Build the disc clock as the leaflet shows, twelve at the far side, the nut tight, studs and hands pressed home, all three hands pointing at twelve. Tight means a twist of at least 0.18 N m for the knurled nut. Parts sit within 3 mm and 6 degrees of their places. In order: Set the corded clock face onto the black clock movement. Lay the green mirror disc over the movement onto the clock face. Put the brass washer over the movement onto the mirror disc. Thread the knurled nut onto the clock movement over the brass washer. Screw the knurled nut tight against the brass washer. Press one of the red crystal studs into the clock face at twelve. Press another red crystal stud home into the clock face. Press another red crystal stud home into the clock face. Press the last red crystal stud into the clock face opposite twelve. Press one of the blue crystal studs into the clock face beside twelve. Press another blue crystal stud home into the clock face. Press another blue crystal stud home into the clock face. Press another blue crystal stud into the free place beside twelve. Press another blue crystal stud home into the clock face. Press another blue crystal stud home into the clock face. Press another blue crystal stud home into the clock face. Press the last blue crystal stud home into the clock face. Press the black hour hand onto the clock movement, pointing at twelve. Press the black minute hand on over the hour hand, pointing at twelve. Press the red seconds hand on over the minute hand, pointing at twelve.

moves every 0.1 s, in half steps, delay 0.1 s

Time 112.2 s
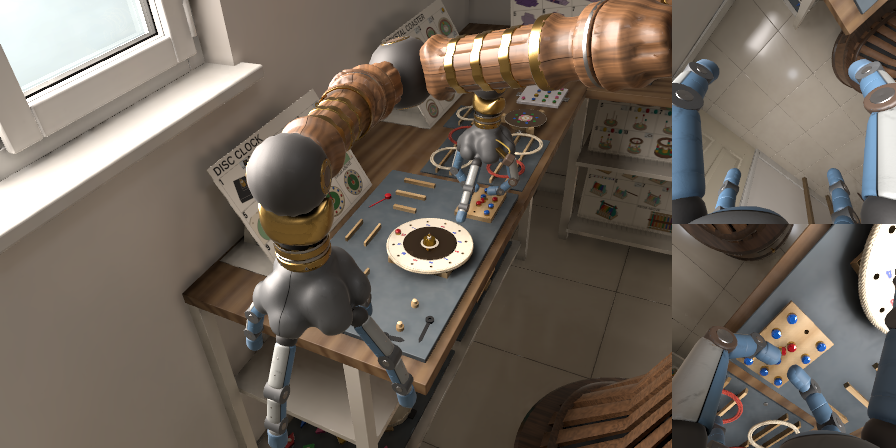C536 R564705545498600497415500553019t500481663i646500657m500519663r354500658e660631588 L477646371500600500548500588195t500610679i610500679m500390679r390500679e514592466

hold
hold
hold
hold
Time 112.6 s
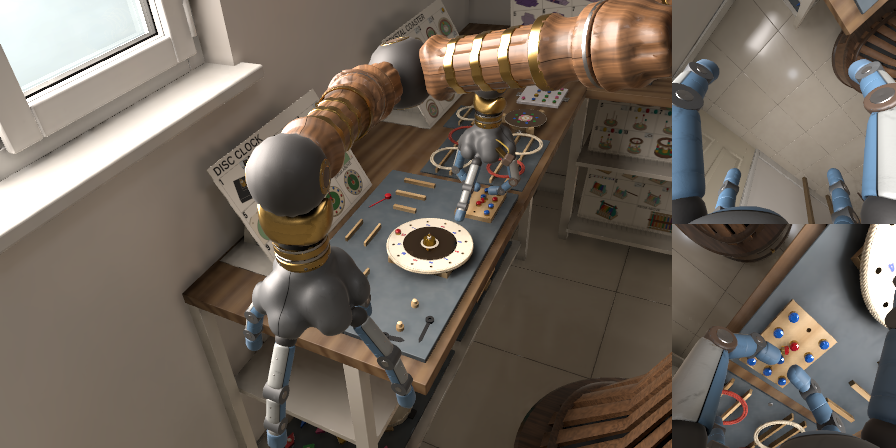C536 R564705545498600497416500555019t500481663i646500657m500519663r354500658e661631587 L477646371500600500548500588195t500610679i610500679m500390679r390500679e514592466

R502498499
R503498501
hold
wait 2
R500510496
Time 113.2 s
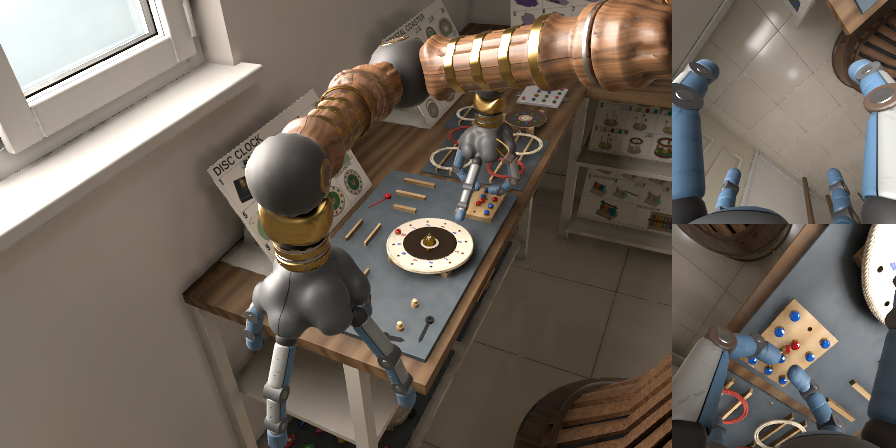C536 R564705545498600498416500555019t500481663i646500657m500519663r354500658e661631587 L477646371500600500548500588195t500610679i610500679m500390679r390500679e514592466

R500522494
R500524496
R501520497
R501516497
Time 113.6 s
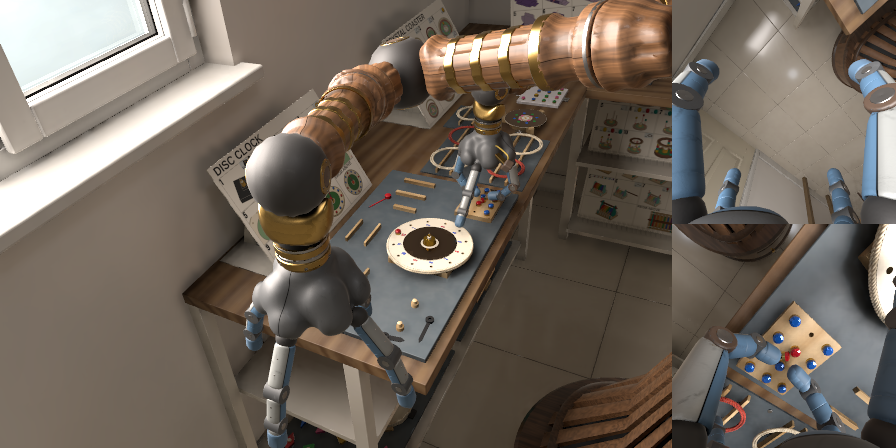C536 R564710545499600498416500555019t500481663i646500657m500519663r354500658e661633586 L477646371500600500548500588195t500610679i610500679m500390679r390500679e514592466

R501510497
hold
R499500498
Rt500503500m500497500
Rt500505500m500495500
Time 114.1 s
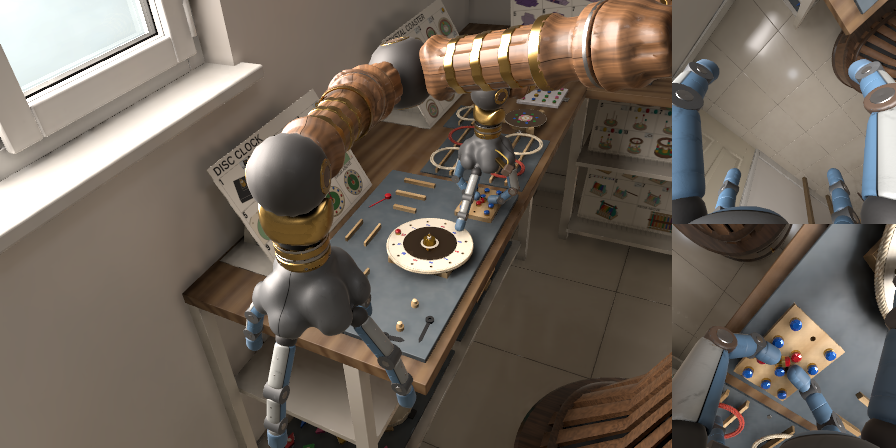C536 R564711544499600498416500555019t500481663i646500657m500519663r354500658e661633585 L477646371500600500548500588195t500610679i610500679m500390679r390500679e514592466

Rt500505500m500495500
Rt500505500m500494499
Rt500502500m500497499
Rt500501498i498500502m500497497r502500502
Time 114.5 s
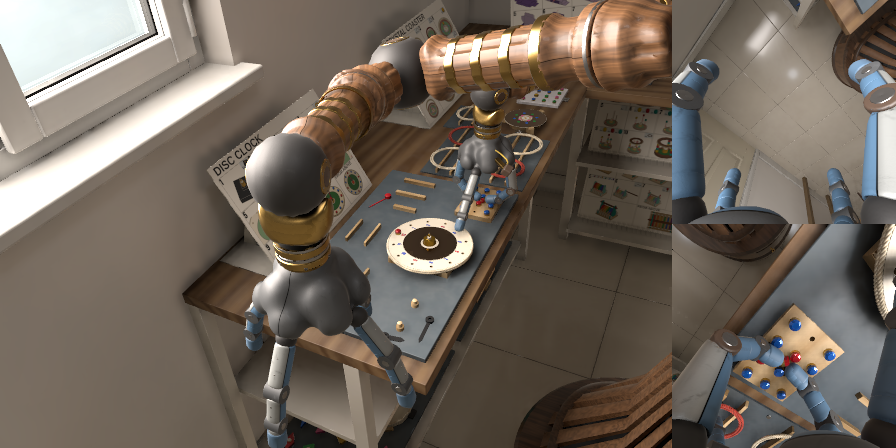C536 R564711544498600498416500555009t500486663i646500657m500515664r354500658e661633585 L477646371500600500548500588195t500610679i610500679m500390679r390500679e514592466

Rt500502497i493500506m500496496r507500506
Rt500504497i492500506m500495496
Rt500504498i492500506m500495498r508500506
Ri492500506r508500506
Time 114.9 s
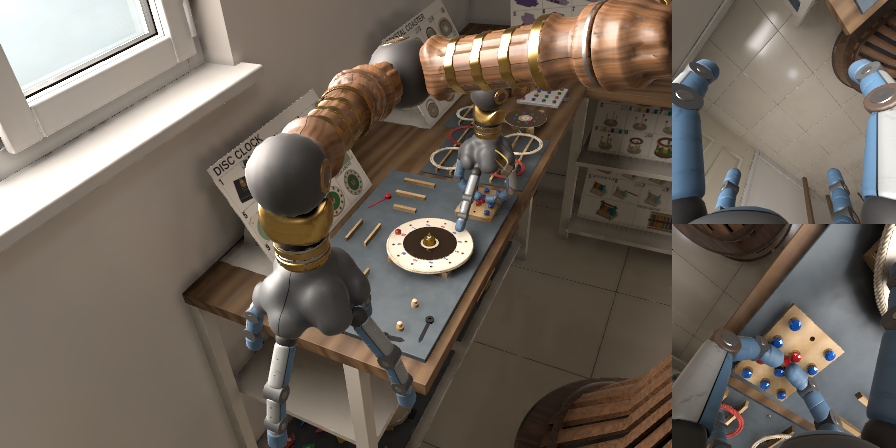C536 R564711544498600497416500555009t500486663i642500661m500514663r359500662e661633585 L477646371500600500548500588195t500610679i610500679m500390679r390500679e514592466

Ri492500506m500495497r508500506
R502498499i492500506r508500505
R502494499
R502488499i492500506e492492507
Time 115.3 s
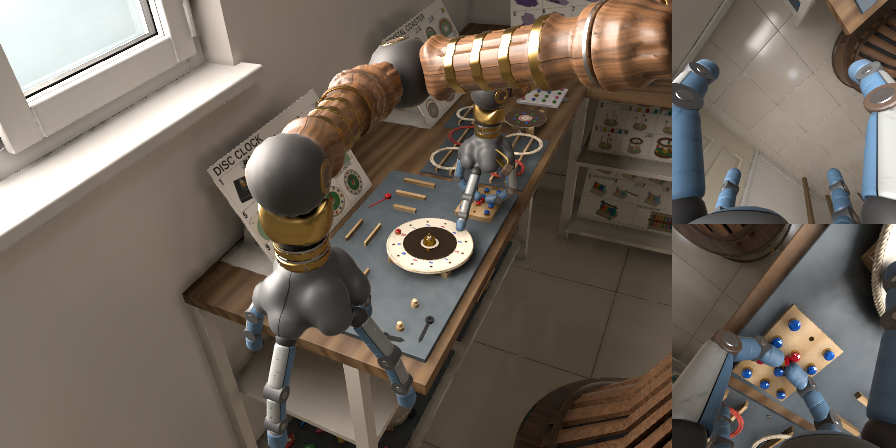C536 R564711544498600497416500555009t500486663i638500664m500515664r368500669e662633585 L477646371500600500548500588195t500610679i610500679m500390679r390500679e514592466

R502484499i492500505r503500501
R500482496502498499500i493500504r502500501
R495478483502482499500
R487476467502464499500
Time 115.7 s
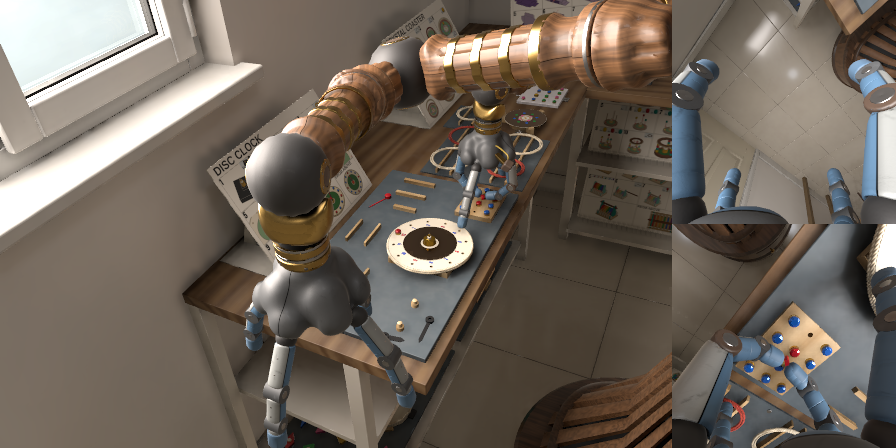C536 R564707544498600498415500553009t500486663i628500671m500514664r373500671e660631587 L477646371500600500548500588195t500610679i610500679m500390679r390500679e514592466

R474484441503444501500
R465494417501430502500
R461498408501424502500
R460498406503424501500e380474503
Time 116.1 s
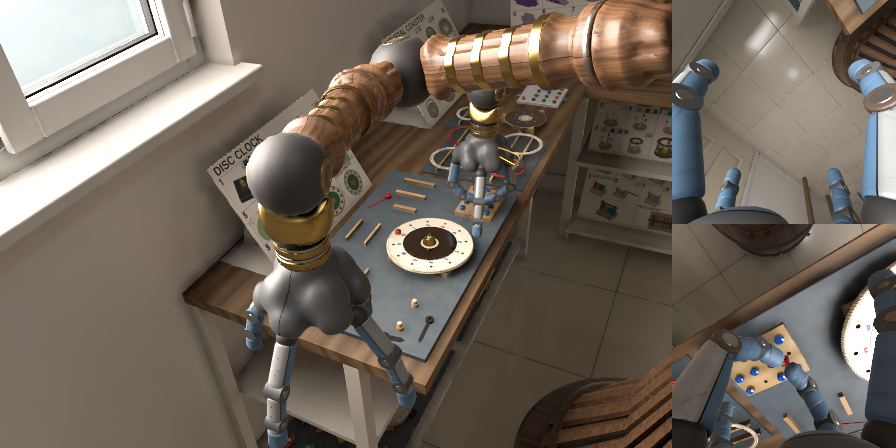C536 R559705532499600498402499517009t500486663i627500671m500514664r373500671e647628590 L477646371500600500548500588195t500610679i610500679m500390679r390500679e514592466

R460498406503422501500
R458498407500422500500
R460498406500422500500
R461498408501424502500
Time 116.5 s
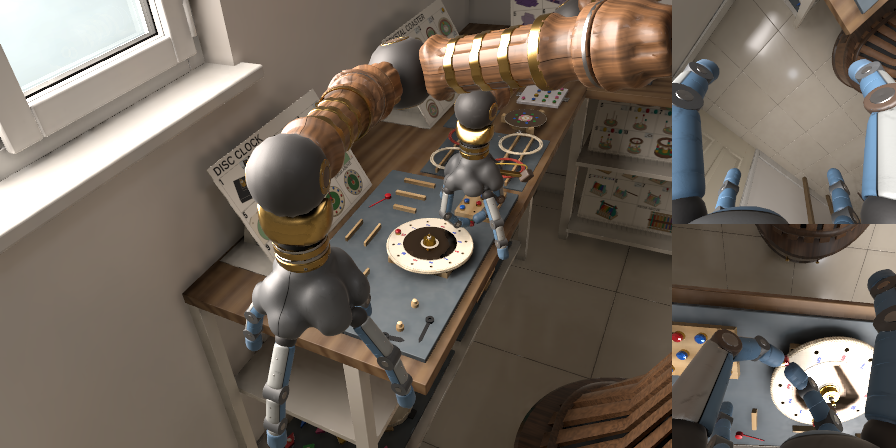C536 R550705512500600499409499459009t500486663i627500671m500514664r373500671e621622588 L477646371500600500548500588195t500610679i610500679m500390679r390500679e514592466

R461498408501424502500
R459498409500422500500e386468453
R458498407498422501500e390466445
R461498408499424503500e398466440
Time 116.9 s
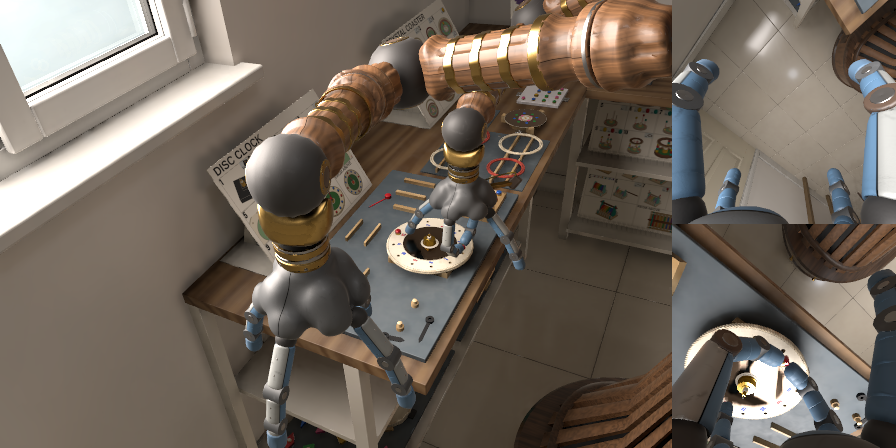C536 R541705492500600500448500415009t500486663i627500671m500514664r374500671e595616579 L477646371500600500548500588195t500610679i610500679m500390679r390500679e514592466

R461498408501424502500e406470432
R462498412500424500500e413470427
R465504419500428500500
R471510434498438501500
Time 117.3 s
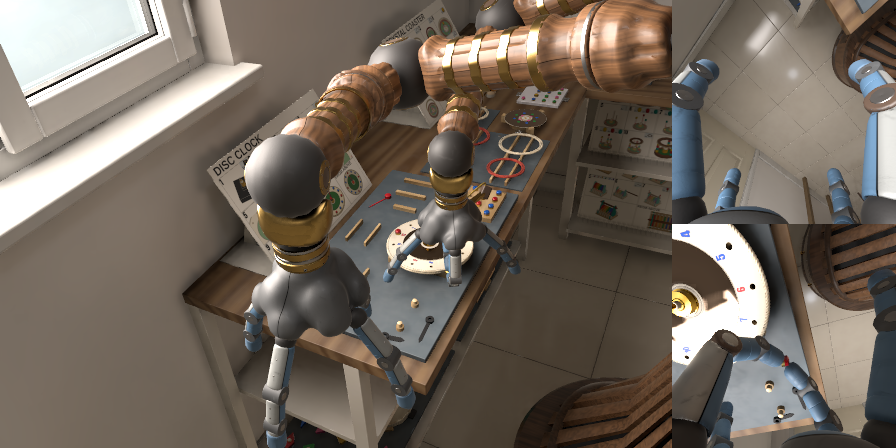C536 R532705472500600501504501400009t500486663i627500671m500514664r374500671e573609563 L477646371500600500548500588195t500610679i610500679m500390679r390500679e514592466

R484522461498464501500
R494528485
R502518499
hold
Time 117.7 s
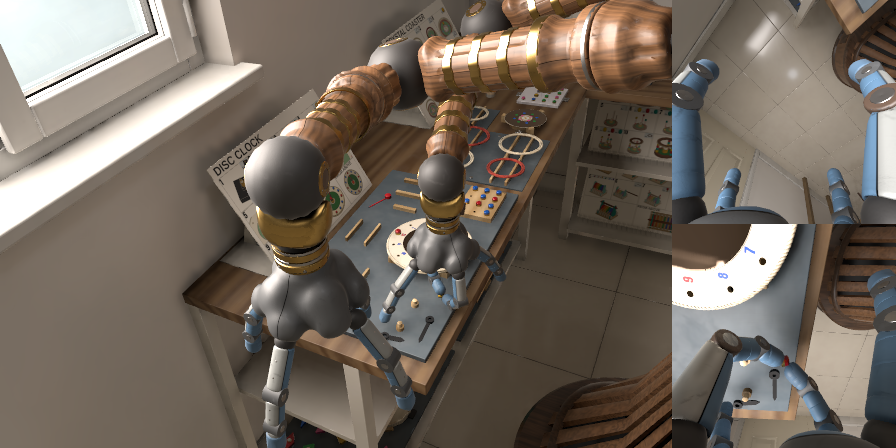C536 R527709461501600501533500406009t500486663i627500671m500514664r374500671e566608553 L477646370500600500548500588195t500610679i610500679m500390679r390500679e514592466

R503500501
hold
hold
hold
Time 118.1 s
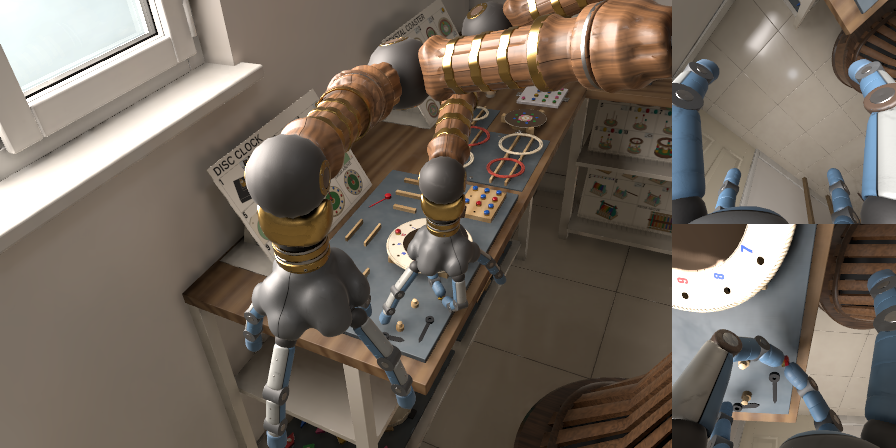C536 R528710461500600500533500406009t500486663i627500671m500514664r374500671e566609553 L477646371500600500548500588195t500610679i610500679m500390679r390500679e514592466

R503498503
hold
hold
hold
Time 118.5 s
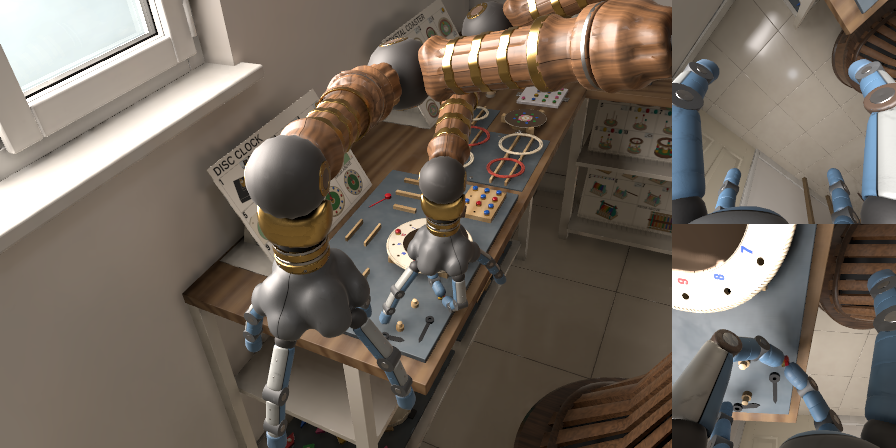C536 R528710462500600500533500405009t500486663i627500671m500514664r374500671e566609553 L477646371500600500548500588195t500610679i610500679m500390679r390500679e514592466

R503510501
R503520501
R504518500
R503510501
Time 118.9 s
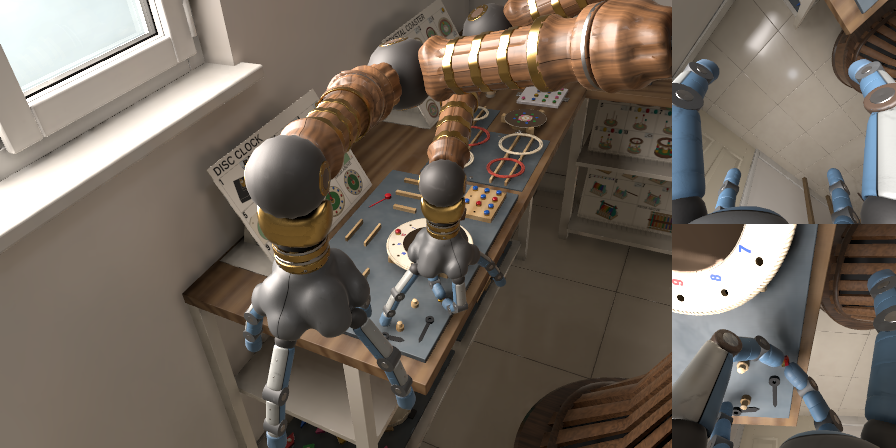C536 R528713462500600500533500405009t500486663i627500671m500514664r374500671e567610553 L477646371500600500548500588195t500610679i610500679m500390679r390500679e514592466

hold
hold
hold
R503500501t500502499m500498499
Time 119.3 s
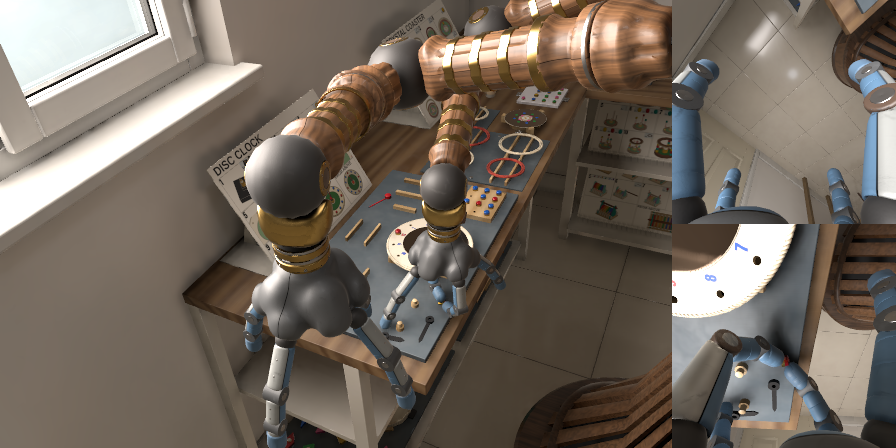C536 R528714462500600500533500405009t500486663i627500671m500514664r373500671e567611553 L477646371500600500548500588195t500610679i610500679m500390679r390500679e514592466

Rt500501500m500499500
Rt500499500m500501500
Rt500498500m500502500
Rt500497500m500503500
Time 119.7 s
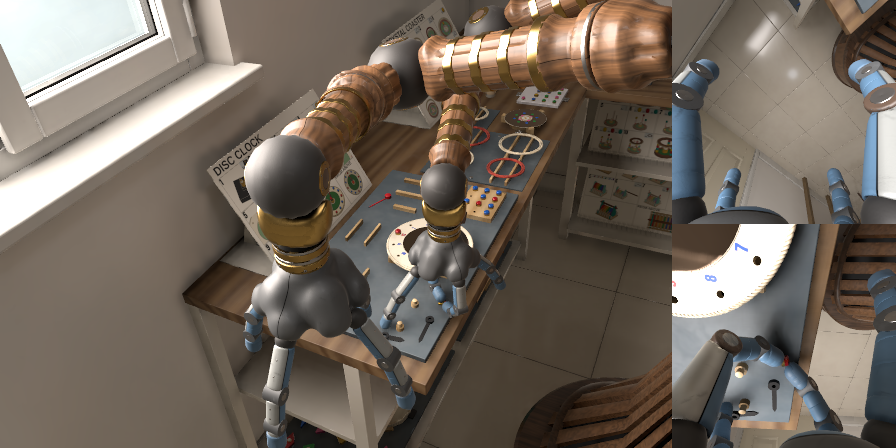C536 R528714462500600500533500405009t500486664i627500671m500515664r373500671e567611553 L477646371500600500548500588195t500610679i610500679m500390679r390500679e514592466

Rt500497500m500504500
Rt500495500i508500495m500505500r492500495
Rt500496499i512500492m500503499r489500493
Ri514500490r486500490
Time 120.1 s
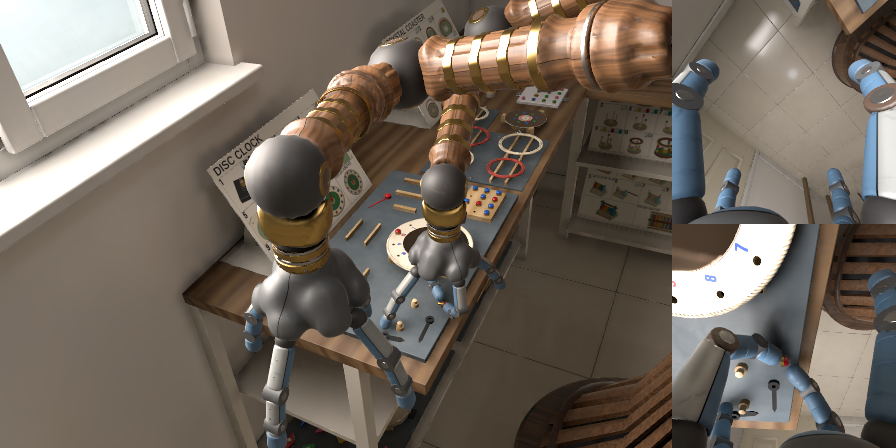C536 R528714462500600500533500405017t500482664i629500670m500519664r372500670e567611553 L477646371500600500548500588195t500610679i610500679m500390679r390500679e514592466

Ri511500492r488500491
R503490501i507500494
R503474501i504500497e493484505
R503466501r498500498e491478506
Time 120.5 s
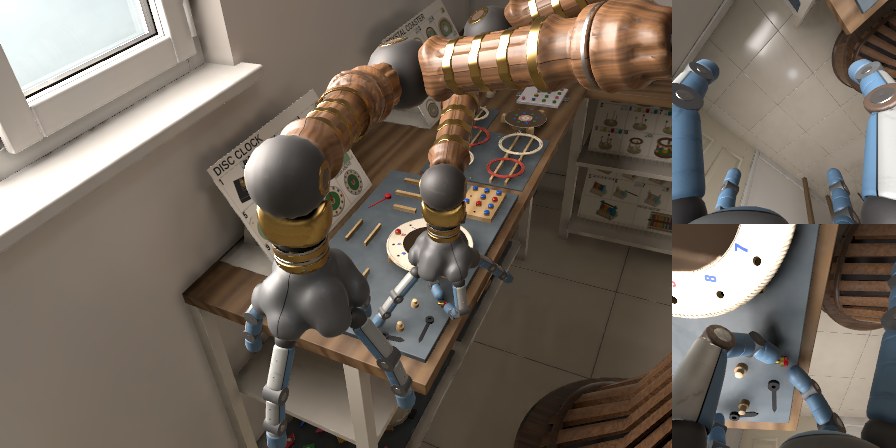C536 R528714462500600500533500405021t500479663i644500659m500520663r356500659e567611553 L477646371500600500548500588195t500610679i610500679m500390679r390500679e514592466

R502466499
R502476499
R503488501
R503496501
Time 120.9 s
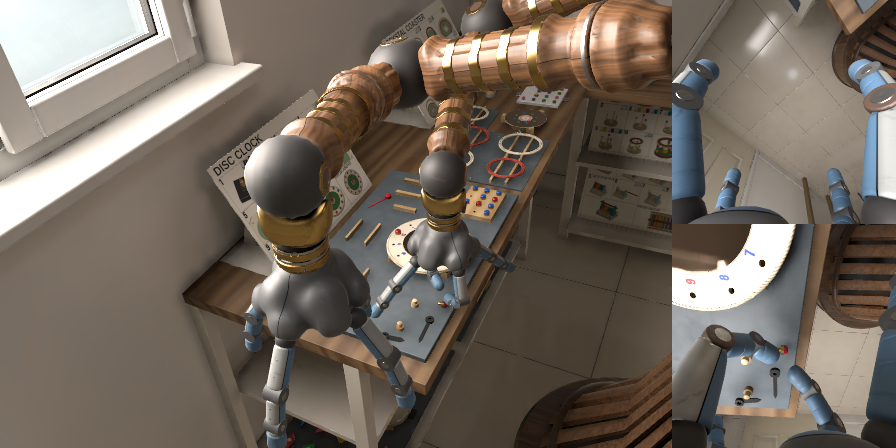C536 R528707462500600500533500405021t500479663i646500658m500520663r354500658e566607554 L477646371500600500548500588195t500610679i610500679m500390679r390500679e514592466

hold
hold
R506500498504510511500
R511500496510524524500
R517504495513536538500
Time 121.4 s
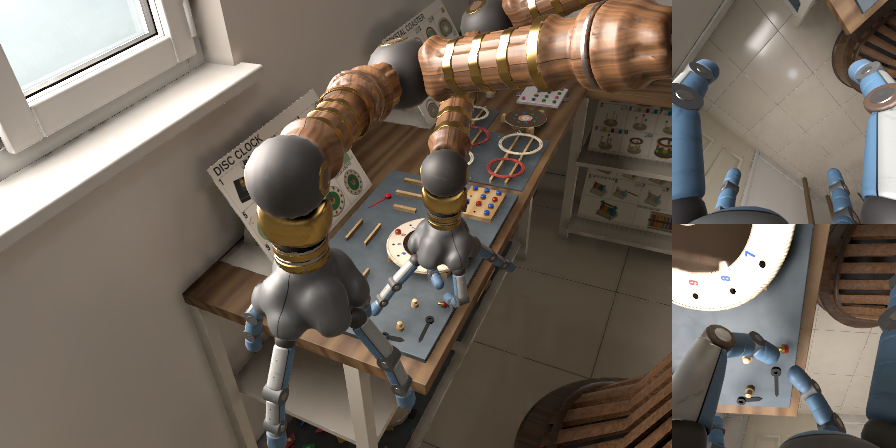C536 R528707462497600501530502405021t500479663i646500658m500520663r354500657e566607554 L477646371500600500548500588195t500610679i610500679m500390679r390500679e514592466

R521506494512544547500
R522506491509550555500
R522506489505550561500
R522508489503546561500
